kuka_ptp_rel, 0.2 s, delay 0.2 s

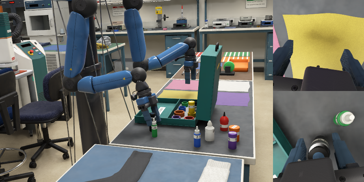R joints -20 -22 122 -10 -84 30, 361 -153 49, 33 -6 -94, -18 -98 0, 52. L joints 39 -2 117 0 -115 -39, 335 424 102, 0 0 -100, 0 -100 0, 94. Torso joints 742. Base. Camera 975 -1358 586, -48 83 -28, 87 48 -6

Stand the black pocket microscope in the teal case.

R: PTP_REL {A1 -0.01, A2 0.06, A3 -0.09, A4 -0.01, A5 0.02, A6 0.01}
R: GRIP(40.0)
